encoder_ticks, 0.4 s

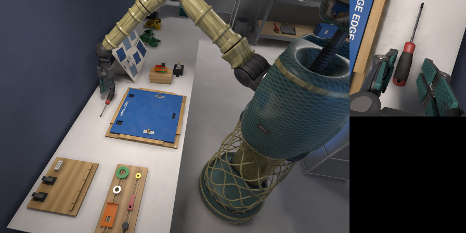R joints 154 52 -25 87 -13 -43 -87, 618 -772 75, 22 22 -95, 71 -70 0, 46. Torso joints 675. Base. Camera 828 136 873, -41 -49 -77, -81 59 5
3796,2639,1758,3040,1903,1553,1056,46,675,0,0,2048

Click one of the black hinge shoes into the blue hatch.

3830,2616,1740,3046,1907,1527,1063,46,675,0,0,2048
